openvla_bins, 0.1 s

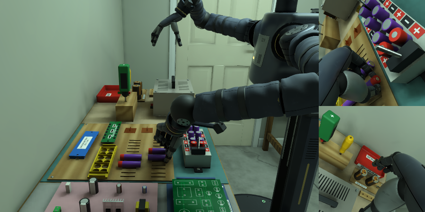R 34 -281 1157, -1 94 35, -100 -3 6, 96, tips 15 -12 123, 21 106 124, 4 106 125, -13 107 122, -28 104 102. L 24 151 777, -28 90 34, -2 35 -94, 5, tips 15 -33 125, 15 -62 126, 6 -44 74, -10 -40 65, -21 -39 59. Base. Camera 430, 1 -94 -35

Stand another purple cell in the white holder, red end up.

128 128 128 128 128 128 255 128 128 128 128 128 128 128 128 128 128 128 128 128 128 128 128 126 127 128 128 128 0 128 128 128 128 128 128 128 128 128 128 128 128 128 128 128 128 128 128
